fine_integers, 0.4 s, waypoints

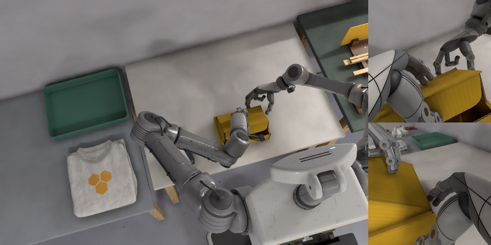R 534 -104 57, -52 38 -76, 59 81 0, 70, tips 12 8 134, 25 94 135, 7 94 136, -11 43 71. L 456 -15 129, 10 -34 -93, -99 7 -13, 64, tips 12 -10 134, 26 -90 135, 7 -90 135, -11 -44 71. Base. Camera -37 299 1561, 37 -4 -93, -26 -96 -6
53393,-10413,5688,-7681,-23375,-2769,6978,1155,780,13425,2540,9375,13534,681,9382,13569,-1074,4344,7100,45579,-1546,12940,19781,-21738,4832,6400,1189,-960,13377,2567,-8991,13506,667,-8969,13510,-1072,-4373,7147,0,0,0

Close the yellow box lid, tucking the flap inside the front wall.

53284,-10394,5690,-7647,-23389,-2763,6918,1209,833,13341,2516,9288,13546,678,9396,13572,-1075,4344,7013,44652,-1560,11542,19915,-22459,6574,4618,1309,-1887,13377,2531,-8919,13554,665,-8911,13515,-1074,-4370,7083,-23,-5,0
